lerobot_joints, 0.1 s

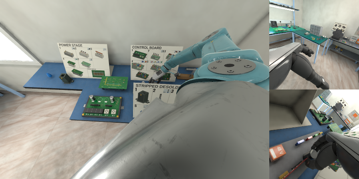R joints 65 76 -117 68 -15 46 55, 312 -502 835, 0 0 -100, 42 91 0, 38, tips 15 20 124, 21 73 125, 4 73 125. L joints 133 37 -134 141 66 -106 -148, 421 297 1185, 76 11 -64, 15 -99 0, 96, tips 15 12 123, 21 -106 124, 4 -106 125. Torso joints 404. Base. Head -44 56. Camera 90 -49 1448, 40 -38 -83, -69 -72 0
{"right_j1.pos": 65.2, "right_j2.pos": 76.4, "right_j3.pos": -117.5, "right_j4.pos": 68.1, "right_j5.pos": -15.0, "right_j6.pos": 46.1, "right_j7.pos": 55.4, "right_grip.pos": 39, "right_thumb_x.pos": 14.9, "right_thumb_y.pos": 20.3, "right_thumb_z.pos": 124.2, "right_index_x.pos": 21.0, "right_index_y.pos": 73.2, "right_index_z.pos": 125.2, "right_middle_x.pos": 4.2, "right_middle_y.pos": 73.0, "right_middle_z.pos": 125.1, "left_j1.pos": 133.3, "left_j2.pos": 36.6, "left_j3.pos": -133.6, "left_j4.pos": 141.5, "left_j5.pos": 65.9, "left_j6.pos": -106.3, "left_j7.pos": -148.1, "left_grip.pos": 100, "left_thumb_x.pos": 15.2, "left_thumb_y.pos": 12.0, "left_thumb_z.pos": 123.1, "left_index_x.pos": 21.2, "left_index_y.pos": -105.6, "left_index_z.pos": 124.3, "left_middle_x.pos": 4.1, "left_middle_y.pos": -106.2, "left_middle_z.pos": 125.3, "t1.pos": 403.6, "forward.pos": 0.0, "left.pos": 0.0, "turn_left.pos": 0.0, "pan.pos": -43.7, "tilt.pos": 56.1}

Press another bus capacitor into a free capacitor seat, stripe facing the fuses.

{"right_j1.pos": 65.1, "right_j2.pos": 76.5, "right_j3.pos": -117.5, "right_j4.pos": 68.1, "right_j5.pos": -15.0, "right_j6.pos": 46.0, "right_j7.pos": 55.3, "right_grip.pos": 39, "right_thumb_x.pos": 14.9, "right_thumb_y.pos": 20.7, "right_thumb_z.pos": 124.2, "right_index_x.pos": 20.9, "right_index_y.pos": 73.7, "right_index_z.pos": 125.1, "right_middle_x.pos": 4.2, "right_middle_y.pos": 73.0, "right_middle_z.pos": 125.1, "left_j1.pos": 133.3, "left_j2.pos": 36.6, "left_j3.pos": -133.6, "left_j4.pos": 141.5, "left_j5.pos": 65.9, "left_j6.pos": -106.3, "left_j7.pos": -148.1, "left_grip.pos": 100, "left_thumb_x.pos": 15.1, "left_thumb_y.pos": 11.9, "left_thumb_z.pos": 123.1, "left_index_x.pos": 21.2, "left_index_y.pos": -105.6, "left_index_z.pos": 124.3, "left_middle_x.pos": 4.1, "left_middle_y.pos": -106.1, "left_middle_z.pos": 125.3, "t1.pos": 403.6, "forward.pos": -0.1, "left.pos": 0.0, "turn_left.pos": 0.0, "pan.pos": -43.6, "tilt.pos": 56.1}
